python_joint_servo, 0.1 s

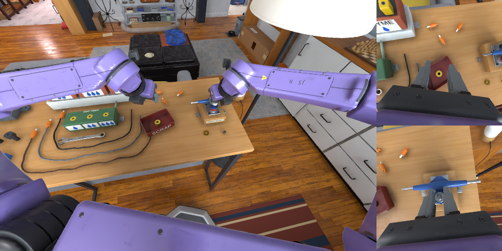R joints 119 29 67 102 72 66 34, 580 -5 100, 45 20 -87, 40 -91 0, 21. L joints 134 64 64 128 58 91 36, 499 242 144, 50 0 -86, -1 -100 0, 40. Torso joints 736. Base. Head 10 54. Camera 142 43 515, 57 8 -82, 17 -99 2
right.servo_j([2.080, 0.498, 1.170, 1.779, 1.262, 1.143, 0.589])
right.gripper.move(0.021)
left.servo_j([2.336, 1.110, 1.122, 2.242, 1.018, 1.584, 0.635])
left.gripper.move(0.040)
torso.move(0.736)
base.move(0.000, 0.000, 0.000)
head.move(0.167, 0.942)

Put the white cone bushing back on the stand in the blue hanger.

right.servo_j([2.072, 0.495, 1.164, 1.783, 1.251, 1.134, 0.604])
right.gripper.move(0.000)
